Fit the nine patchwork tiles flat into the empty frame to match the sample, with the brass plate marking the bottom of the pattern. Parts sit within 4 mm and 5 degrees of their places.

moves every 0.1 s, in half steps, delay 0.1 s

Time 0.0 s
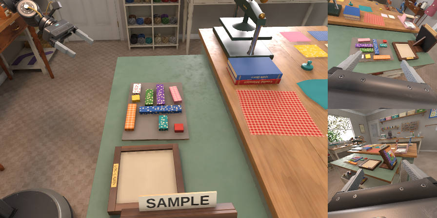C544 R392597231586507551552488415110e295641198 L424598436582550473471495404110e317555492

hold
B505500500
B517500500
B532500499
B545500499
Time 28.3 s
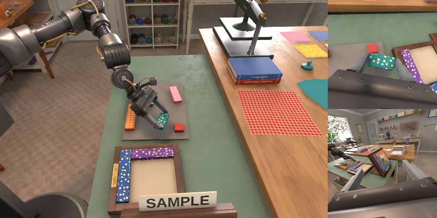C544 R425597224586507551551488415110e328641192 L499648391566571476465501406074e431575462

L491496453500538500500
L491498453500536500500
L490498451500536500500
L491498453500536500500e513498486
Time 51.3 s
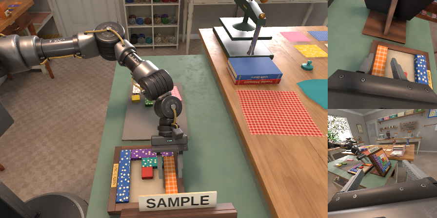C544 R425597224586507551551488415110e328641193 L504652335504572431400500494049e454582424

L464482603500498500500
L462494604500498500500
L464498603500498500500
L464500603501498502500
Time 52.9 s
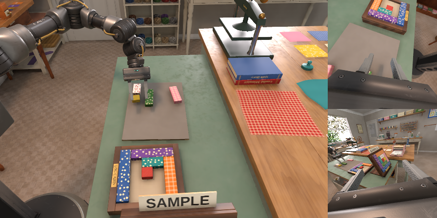C544 R425597224586507551551488415110e328641193 L473647422510572432401500486049e404581482

L471532586
L481542558
L493542526
L499530507503498501500
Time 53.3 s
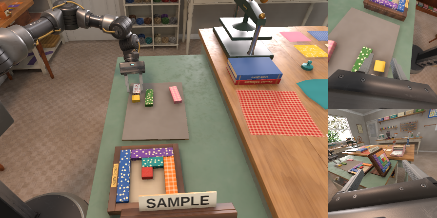C544 R425597224586507551551488415110e328641193 L467653439511572431401500485049e397584485

L500512500
hold
hold
hold
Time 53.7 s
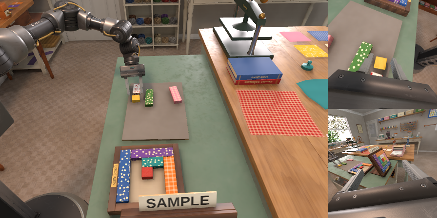C544 R425597224586507551551488415110e328641193 L467657440511573432401500484049e397585485

hold
L500510500
L500520500500502500500
L500526500
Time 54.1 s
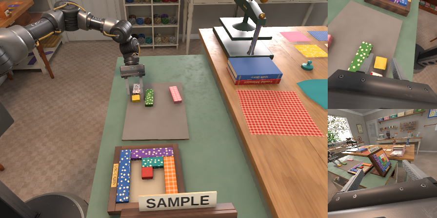C544 R425597224586507551551488415110e328641193 L467658440511573432401500484049e398585485

L500524500
L500518500
L500510500
hold
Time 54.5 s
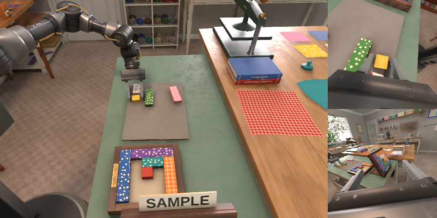C544 R425597224586507551551488415110e328641193 L467662440510573432401500485049e399585485

hold
hold
L500500500500500500460
L500500500500500500460
L500500500500500500460
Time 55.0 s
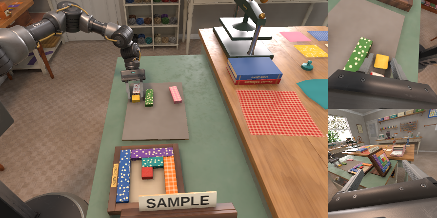C544 R425597224586507551551488415110e328641193 L467663440510573432401500485045e399586484

L500500500500500500490
L499486498500500500490
L499460498500500500490
L502440483
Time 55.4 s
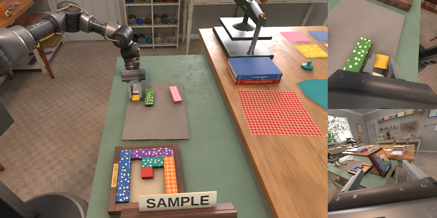C544 R425597224586507551551488415110e328641193 L467662440510573432401500485036e399585485

L508432455
L514442427500502500500
L517460407500504500500
L518480398
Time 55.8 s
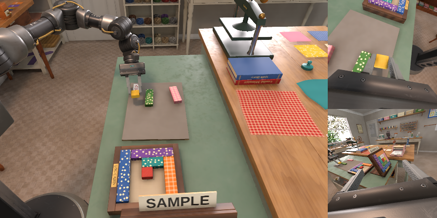C544 R425597224586507551551488415110e328641193 L468651434511573432401500485036e399583485

L519492395498502501500e544484481
L519496395497502499500
L518498393499504498500
L518500393
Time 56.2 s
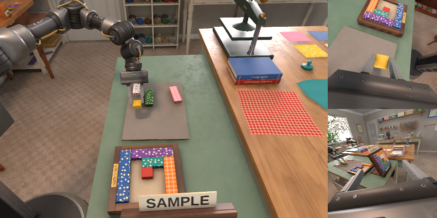C544 R425597224586507550551488415110e328641193 L472647410509573432401500487036e408580480

L519500395
L520500392498502501500
L519500395e567490447
L520500392499502498500
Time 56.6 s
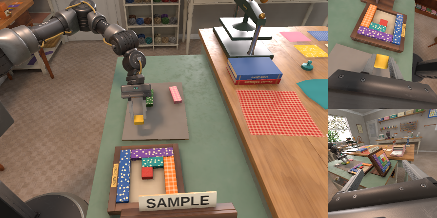C544 R425597224586507550551488415110e328641192 L476647387507573432401500489036e422579471

L519500395499502498500
L518500393500502500500
L519500395500502500500
L518500393499502498500
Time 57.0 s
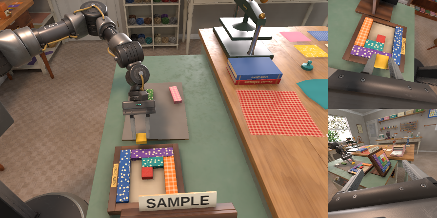C544 R425597224586507550551488415110e328641193 L480647364506573431400500491036e436578458

L518502393499502498500
L518508398500502500500e550500415
L517516403500502500500
L514524425
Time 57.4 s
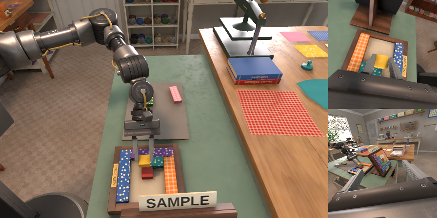C544 R425597224586507550551488415110e328641193 L484647342504573431400500493036e448579440

L508534455499502498500
L503530485
L501516497
hold
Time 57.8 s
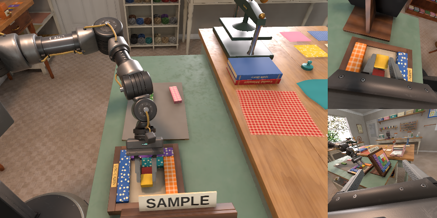C544 R425597224586507551551488415110e328641193 L486653330504573431400500495036e452583430

hold
hold
L499502503
L499506503
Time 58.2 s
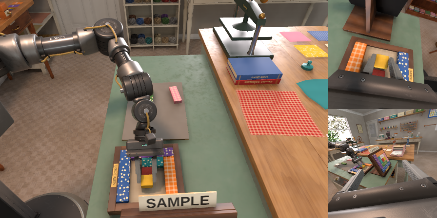C544 R425597224586507551551488415110e328641193 L486654330504572431400500494036e452583430

L501510502
L501510502
L500512500
L500512500
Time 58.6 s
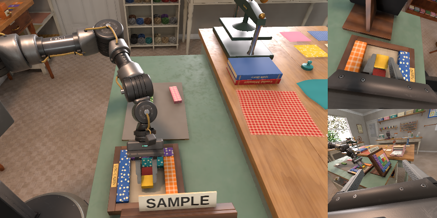C544 R425597224586507551551488415110e328641193 L486656331504572431400500495036e452584430

L498512501
L499512503
L499512503
L499510503
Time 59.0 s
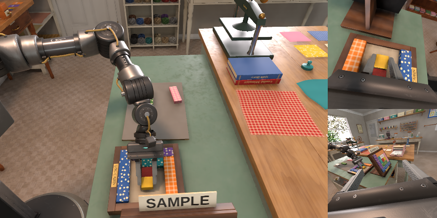C544 R425597224586507551551488415110e328641193 L486658331504572431400500495036e452586429

L501508502
L500504500
hold
hold
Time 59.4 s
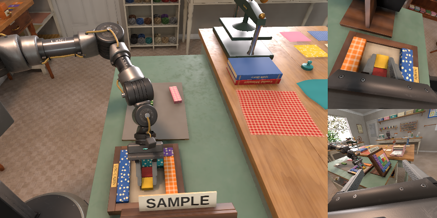C544 R425597224586507551551488415110e328641193 L486660331504572431400500494036e452587430

hold
L500504500
L500506500
L500508500
L500510500
L500514500
L500516500
L500518500
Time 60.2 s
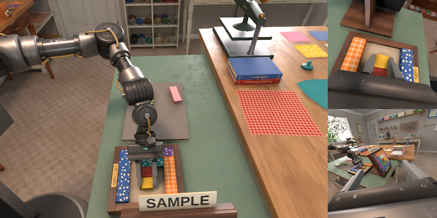C544 R425597224586507551551488415110e328641193 L486660331504572431400500495036e452587430

hold
L500512500
L500508500
L500504500
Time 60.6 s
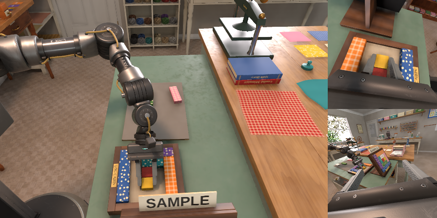C544 R425597224586507551551488415110e328641193 L486660331504572430400500495036e452587430

hold
L500502500
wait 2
L500502500500500500513
hold
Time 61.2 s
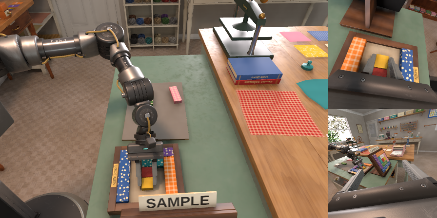C544 R425597224586507551551488415110e328641193 L486660331504572431400500495036e452587430

hold
hold
L499488503
L499462507
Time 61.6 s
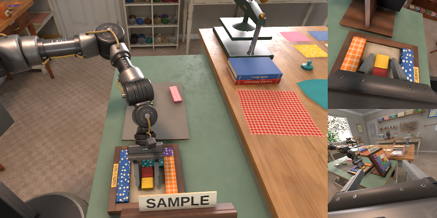C544 R425597224586507551551488415110e328641193 L486660331504572431400500495049e452587430

L500442525
L498440560
L496456590
L496474608501502502500e458474574
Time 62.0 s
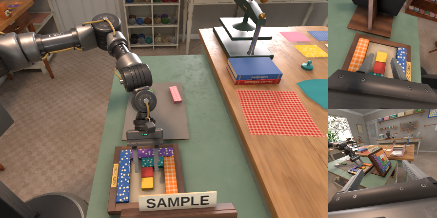C544 R425597224586507551551488415110e328641193 L486649340504572431400501494049e450581436

L497490615e454482576
L497496615500502500500e450492572
L495500614e448496568
L495502616500502500500
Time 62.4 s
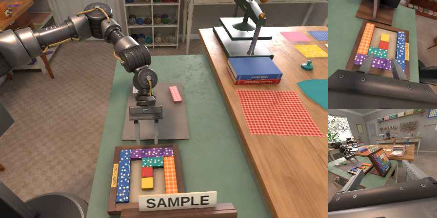C544 R425597224586507551551488415110e328641193 L485647364504572431400501495049e440577452

L497498615
L495502614501502502500
L496500613
L497500615
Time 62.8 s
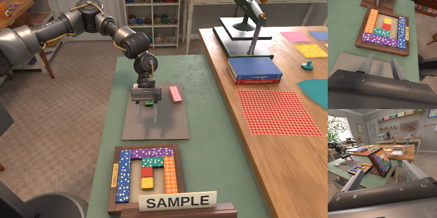C544 R425597224586507551551488415110e328641193 L484647388503572431400500496049e429577465

L497502615500502500500
L497500615
L497502615
L498504612501502502500e489486508
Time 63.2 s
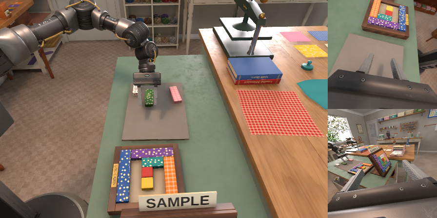C544 R425597224586507551551488415110e328641193 L483647413502572430400501497049e420577472

L497512610
L498524603
L498536582502502499500
L498546548
